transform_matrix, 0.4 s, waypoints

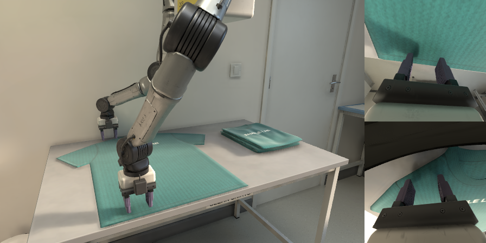R 368 -368 32, -1 0 -100, -100 -1 1, 52. L 368 250 32, -1 0 -100, -100 -1 1, 52. Base. Camera 491 831 449, -40 -87 -28, -91 41 0
right matrix: 0.005 -1.000 -0.005 0.368 -1.000 -0.005 0.000 -0.368 0.000 0.005 -1.000 0.032; gripper: 0.052
left matrix: 0.005 -1.000 -0.006 0.368 -1.000 -0.005 -0.001 0.250 0.001 0.006 -1.000 0.032; gripper: 0.052
base: 0.000 0.000 0.000

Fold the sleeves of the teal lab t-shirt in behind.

right matrix: 0.004 -1.000 -0.004 0.368 -1.000 -0.004 0.000 -0.371 0.000 0.004 -1.000 0.013
left matrix: 0.006 -1.000 -0.005 0.368 -1.000 -0.006 0.000 0.251 0.000 0.005 -1.000 0.013
